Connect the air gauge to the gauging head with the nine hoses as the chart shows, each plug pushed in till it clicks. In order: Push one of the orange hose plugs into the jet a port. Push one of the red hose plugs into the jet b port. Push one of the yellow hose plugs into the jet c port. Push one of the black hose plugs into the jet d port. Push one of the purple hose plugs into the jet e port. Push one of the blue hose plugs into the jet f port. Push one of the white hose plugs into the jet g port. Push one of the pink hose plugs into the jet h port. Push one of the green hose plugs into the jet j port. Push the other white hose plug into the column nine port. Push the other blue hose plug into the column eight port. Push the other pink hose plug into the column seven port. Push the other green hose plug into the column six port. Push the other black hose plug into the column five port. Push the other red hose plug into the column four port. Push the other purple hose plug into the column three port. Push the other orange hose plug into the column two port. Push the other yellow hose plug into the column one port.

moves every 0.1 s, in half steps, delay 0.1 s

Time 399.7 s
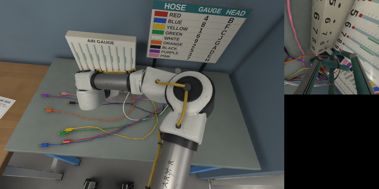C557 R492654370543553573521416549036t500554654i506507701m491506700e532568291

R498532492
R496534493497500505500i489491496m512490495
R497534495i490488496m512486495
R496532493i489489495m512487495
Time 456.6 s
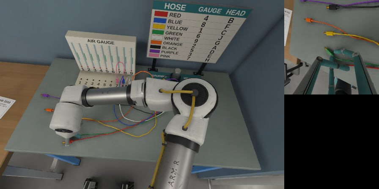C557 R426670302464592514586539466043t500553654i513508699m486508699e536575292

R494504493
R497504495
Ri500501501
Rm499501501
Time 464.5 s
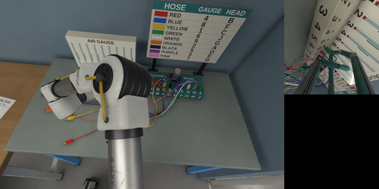C557 R467652372545536582500409541033t500553654i506504699m492502699e494561294

hold
hold
R498502499494500510500
R499502496488502521500
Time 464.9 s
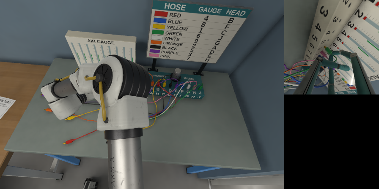C557 R467652372545536582500409541033t500553654i506504699m492503699e494561294

R499504496484502528500
R499506496482502531500
R500510498484502530500
R500512498485502526500
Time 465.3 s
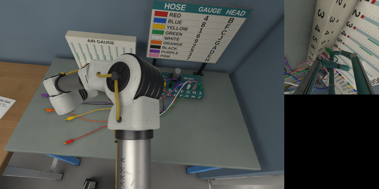C557 R467654371540548578513413547035t500553654i506506699m492505699e502559294

R499518496490500519500
R497526495
R497530495
R495532495i486488494m514490495
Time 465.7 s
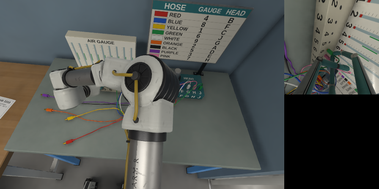C557 R467655371535556575523417551038t500553654i506509699m492508699e509560293

R497530495i486488494m514489495
R497524495
R497522495
R497520495
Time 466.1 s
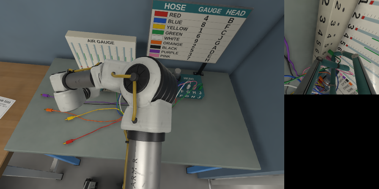C557 R466657370534556576523417551042t500553654i506513699m492513700e508561294

hold
hold
R500504502
R504492507
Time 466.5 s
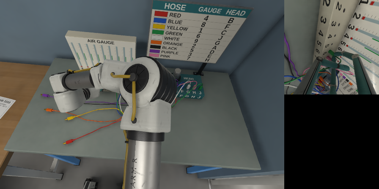C557 R466658370534556576523417551044t500553654i506514699m491514700e508561294

R505482511
R505478511
hold
R501488504i486497495m514498496
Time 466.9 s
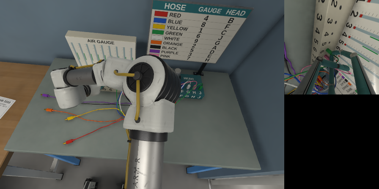C557 R467655372534557575524418552033t500553654i507503699m492503699e509560293

Ri487501496m513501496
hold
Ri486502496
hold
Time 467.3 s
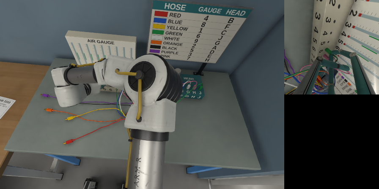C557 R467654372534558574524418553033t500553654i507501698m492502699e510559293

hold
Ri513507500m490506500
Ri512507498m486508499
Ri512506497
Ri503502501m496503501
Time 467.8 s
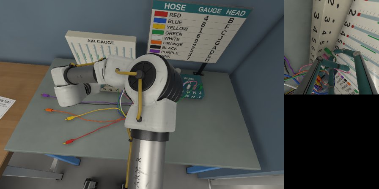C557 R467654372534557575524418552047t500553654i516507697m483508698e510559293

Ri498500502m503500501
Ri495499503m505499502
Rm504499501
hold
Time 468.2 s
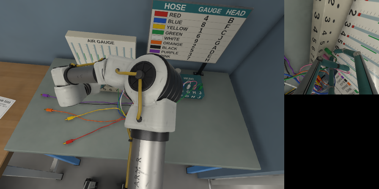C557 R468654372534557575524418552045t500553654i515508699m485508699e510559293

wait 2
R497492495
R494482491498502500500
R488464484493508504500
R483448479485514508500
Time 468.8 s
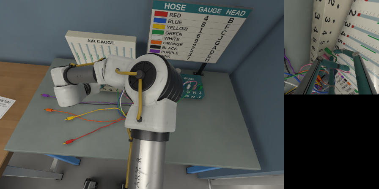C557 R467653372534558574524418553043t500553654i514507699m486507699e510558293

R475434473475526514500
R466426469464534523500
R459430466456542531500
R454438468451548538500
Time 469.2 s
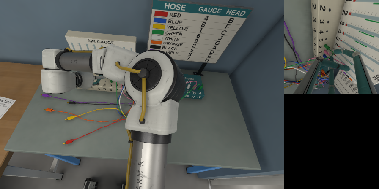C557 R465645368538567564534426557043t500553654i514507699m487507699e510555291

R449456467453550544500
R445474466454552548500
R447494465458552551500
R450512469463552554500
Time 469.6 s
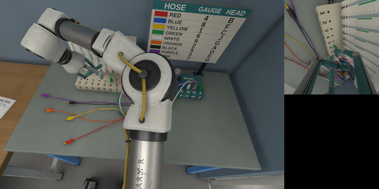C557 R455637359531591527570459559043t500553654i514508699m487507699e509559293

R455528473468552557500
R457540475473554560500
R462550476478554563500
R466556475482552564500e606586496
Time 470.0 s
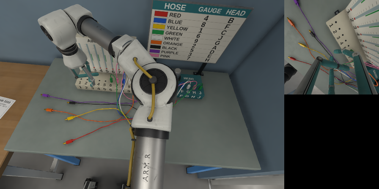C557 R445642352502600501593498537043t500553654i514508699m487507699e514570296

R467560475488550562500
R467562473493548559500
R467560475497540550500
R470552476498528537500
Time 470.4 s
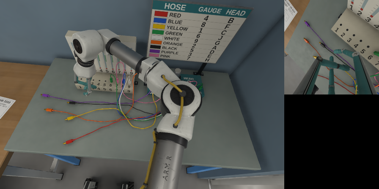C557 R437652348465594499593535506043t500553654i514508699m487507699e533585295

R476538483499516523500
R481524488
R488512494
R493506496
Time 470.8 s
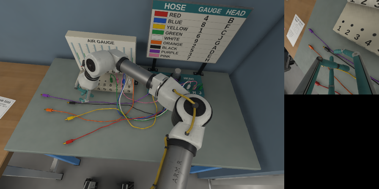C557 R432659346450587503586550494043t500553654i514508699m487507699e541594292

hold
hold
hold
R490502494
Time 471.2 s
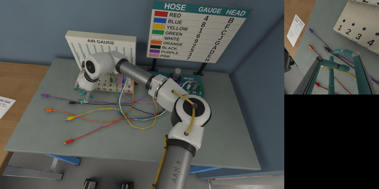C557 R431660345449586504586551493043t500553654i514508699m487507699e541594292

R480508492
R466518487500496500500
R456526486
R460530485500496500500
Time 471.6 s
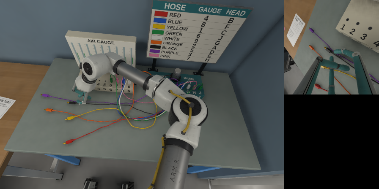C557 R427662344449586503586551494043t500553654i514508699m487507699e539595293

R468530487500496500500
R480524486
R490518484
R495510479
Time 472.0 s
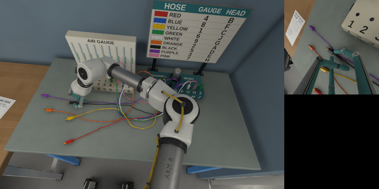C557 R422667342449586502586551496043t500553654i514508699m487507699e535598295

R498504474
R498500476
R497500480
R498502490i499501500
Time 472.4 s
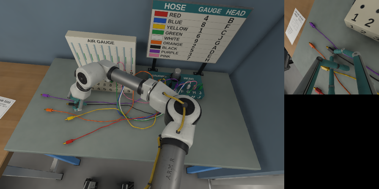C557 R422669338449586502586551496043t500553654i514507699m487507699e537598294

R498506500
R499508504i498501500
R497508503
R498504500i500500501
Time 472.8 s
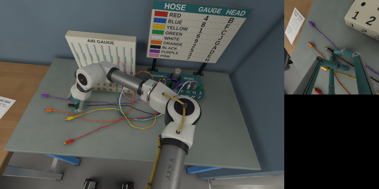C557 R422670338449586502586551496043t500553654i512508699m487507699e537599294

Ri502500501
Ri503500501
Ri505501501m500501501
Ri506503501m500502501
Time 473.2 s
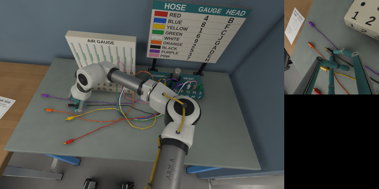C557 R422670338449586502586551496042t500553654i512506699m487507699e537599294

Ri505504501m500503501
Ri504506501m500504501
Ri501506501m499504501
R498500500
R498498500
R498496500500498500500
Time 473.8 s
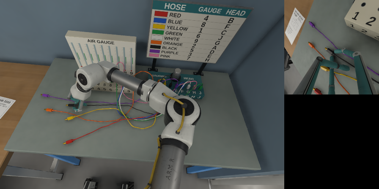C557 R422670338449586502586551496045t500553654i515509699m487508700e536599294

R499494502500496500500
R499498502500494500500i497496500m500497499
R499502502500494500500i496493499
R498504500i497494499m500498499
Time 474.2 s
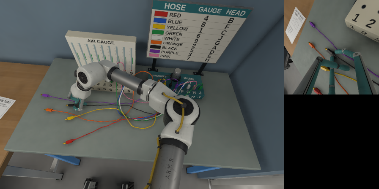C557 R422669339449586500586551498044t500553654i514509700m486508700e536600294

R498504500i500500499
Ri501502500
Rm500501501
Rm500502501
Ri502503501m500503502
Ri501502501m500504502
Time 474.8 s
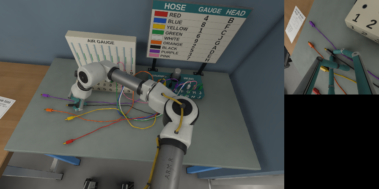C557 R422670339449586500586551499042t500553654i512506699m487507699e536601294

Rm499505502
R498502499i502502501m499506501
Ri487493497m513496497
Ri480489494m520492494
hold
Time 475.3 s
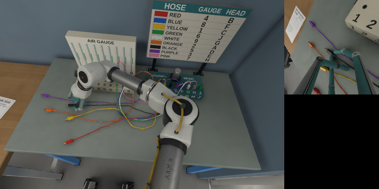C557 R422670339449586500586551499040t500553654i511506699m489507700e536600294

Ri486497496m514497496
Ri487501496m514500496
Rm514499496
hold
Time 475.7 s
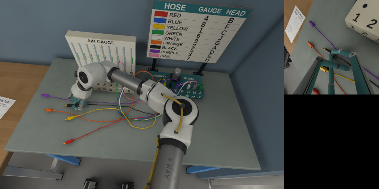C557 R422670339449586500586551499033t500553654i507500699m493503699e536601294

Rm514497495
hold
hold
R500490500
R500480500501498496500
